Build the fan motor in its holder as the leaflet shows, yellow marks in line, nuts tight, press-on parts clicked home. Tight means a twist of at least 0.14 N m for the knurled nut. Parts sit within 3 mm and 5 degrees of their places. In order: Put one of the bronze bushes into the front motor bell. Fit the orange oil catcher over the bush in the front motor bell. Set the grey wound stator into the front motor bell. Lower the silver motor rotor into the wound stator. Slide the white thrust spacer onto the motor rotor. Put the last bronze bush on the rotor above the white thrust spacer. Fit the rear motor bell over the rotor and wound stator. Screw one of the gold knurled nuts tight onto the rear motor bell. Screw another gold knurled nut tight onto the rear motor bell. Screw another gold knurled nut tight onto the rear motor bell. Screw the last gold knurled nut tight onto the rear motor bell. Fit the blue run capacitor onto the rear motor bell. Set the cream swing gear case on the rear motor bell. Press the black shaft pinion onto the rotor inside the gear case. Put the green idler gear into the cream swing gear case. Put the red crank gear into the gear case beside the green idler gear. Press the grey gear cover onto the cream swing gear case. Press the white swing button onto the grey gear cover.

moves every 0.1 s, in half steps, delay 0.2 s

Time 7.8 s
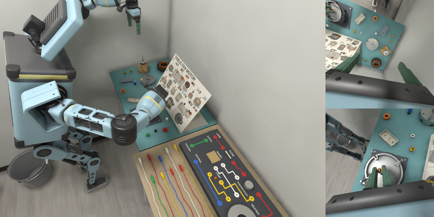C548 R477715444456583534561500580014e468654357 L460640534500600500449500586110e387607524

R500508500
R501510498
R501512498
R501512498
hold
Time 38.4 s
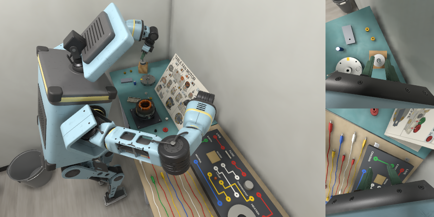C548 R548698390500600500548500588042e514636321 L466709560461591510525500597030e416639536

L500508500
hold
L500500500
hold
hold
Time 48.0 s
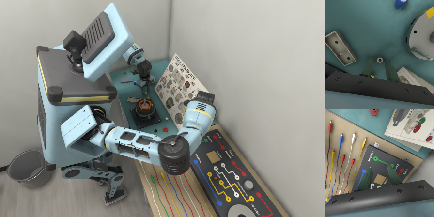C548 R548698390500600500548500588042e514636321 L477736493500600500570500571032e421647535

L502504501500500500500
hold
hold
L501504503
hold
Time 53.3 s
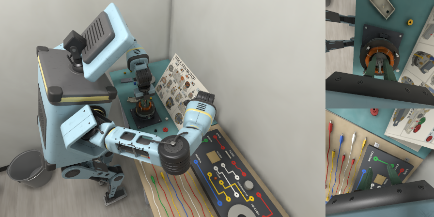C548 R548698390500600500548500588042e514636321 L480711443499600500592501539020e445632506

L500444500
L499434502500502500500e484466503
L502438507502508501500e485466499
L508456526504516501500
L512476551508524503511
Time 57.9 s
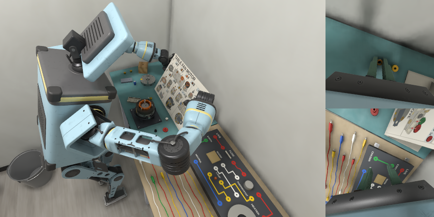C548 R548698390500600500548500588042e514636321 L525735546535591521551501414014e433661525

L431440490498492499500e435440551
L414452478498482499500e428440547
L408460461497470501500e432448535
L414458437499464502500e453450519
L425460414499462504500
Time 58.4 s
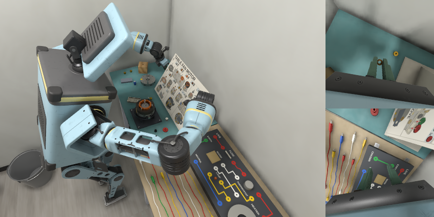C548 R548698390500600500548500588042e513636321 L508718541533591525562499422014e417645537

L445456399499460504500
L458456392499460502500
L468458387499462502500e545458463
L474458382499460502500
L477458381499460502500
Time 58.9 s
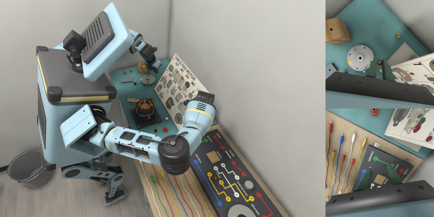C548 R548698390500600500548500588042e514636321 L493706514522591534586499449014e418634534

L479462382499462502500
L479464380499462502500
L479466380499460502500e562468420
L479470380499460502500
L477474379499462502500
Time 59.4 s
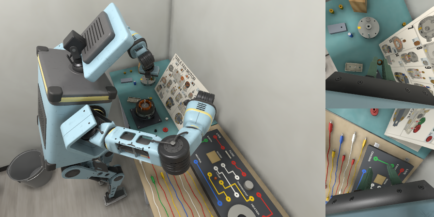C548 R548698390500600500548500588042e514636321 L487696481507592540599499484014e435625516

L475482379499464502500
L477490381500468500500e544494414
L477508403498480499500e534502429
L481526429e525508449
L490522462
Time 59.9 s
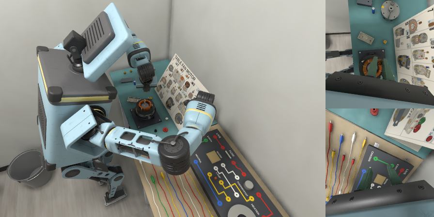C548 R548698390500600500548500588042e514637321 L481692449495591540599500514014e448623493

L496510488
hold
hold
L503508499502500501500
L501518498
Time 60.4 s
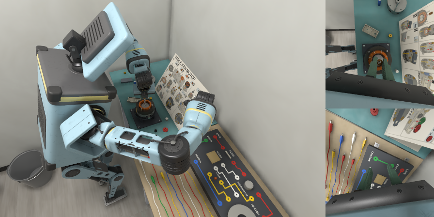C548 R548698390500600500548500588042e513636321 L479695444494592539599500514014e450624489

L501524498502500501500
L500524500
L500518500
L500514500
L500510500
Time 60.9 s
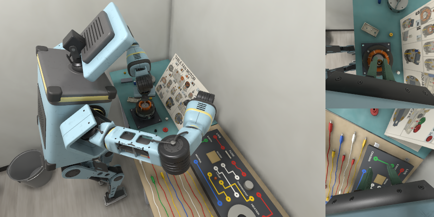C548 R548698390500600500548500588042e513636321 L480700444494591540599500514014e452627488

L500508500
L500506500
hold
hold
hold
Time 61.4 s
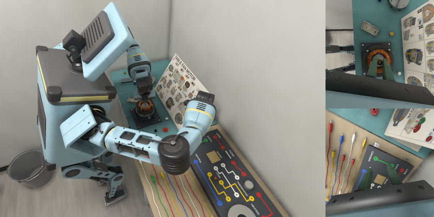C548 R548698390500600500548500588042e513636321 L480702444494591540599500514014e452628488

L500510500
L502520501
L502522501
L500520500
L500518500
L500514500
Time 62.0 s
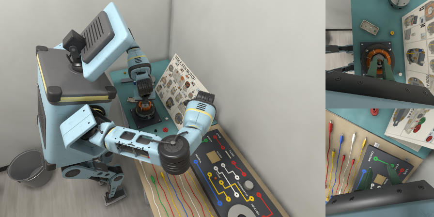C548 R548698390500600500548500588042e513636321 L480706444494591540599500514014e453631488

hold
hold
hold
L500504500
L500500500500500500510
hold
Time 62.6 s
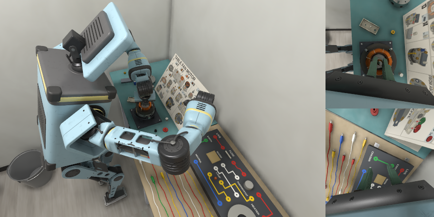C548 R548698390500600500548500588042e514636321 L480708444494591541599500514014e453632487

hold
hold
L500494500
L500468500e492478504
L501440503e486464503
L500436511e483464513
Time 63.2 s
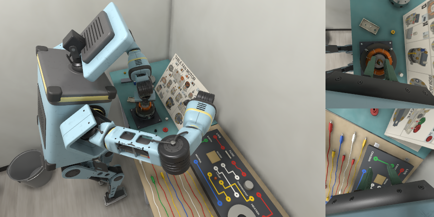C548 R548698390500600500548500588042e513636321 L480707444494591541599500514024e453630487

L498452523497498501500e481474523
L498474548496492501500e476482544
L498494578494488498516e469496568
L499510604492486497500e458504589
L496526618492484499500
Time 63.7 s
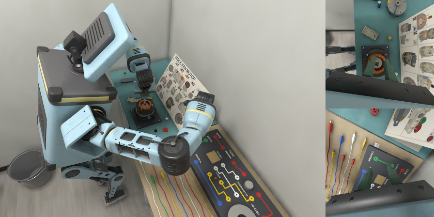C548 R548698390500600500548500588042e513636321 L480694452493592538598500518026e446623498

L497528620492482497500
L494532617492484497500
L496536618492484497500
L495540615492482497500e440528568
L497540616492482497500e442524556
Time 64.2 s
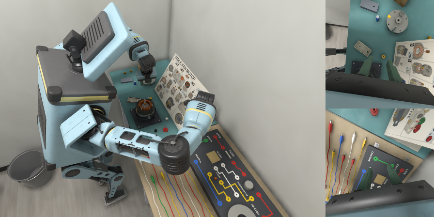C548 R548698390500600500548500588042e513636321 L478702484490595530594500533040e431631523

L501540617493484495500e444528550
L502536618493484495500e448532543
L501536615495484496500e456534535
L502528594495486496500e466524524
L501526568497490497500e480518514
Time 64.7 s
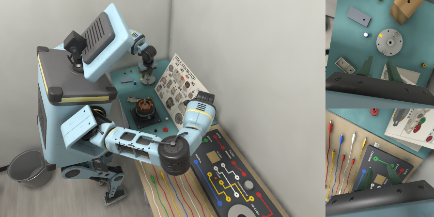C548 R548698390500600500548500588042e513636321 L478713516488597521588501548040e416639536

L500516536
hold
L503500499500500500500
L501500498
L500504500
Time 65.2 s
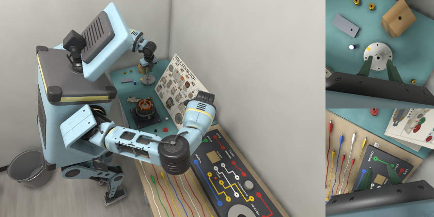C548 R548698390500600500548500588042e514636321 L478717529489598518585500553040e413641538

L499524497
L499548496
L499556496498500499500
L501548498
L500534500
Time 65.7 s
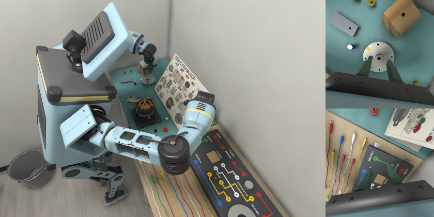C548 R548698390500600500548500588042e514636321 L478724528488598518585500553040e414646538

L500522500500500500460
hold
hold
hold
L500500500
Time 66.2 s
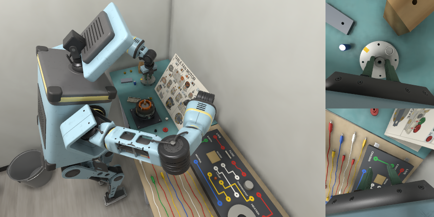C548 R548698390500600500548500588042e514636321 L478731528489598517585501553027e415649538

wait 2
L500470494501498498500e498478499
L502440482501496498500e496464499
L504424453500492500500e508460490
L506424424500490500500e522458480
L513426405502490501500
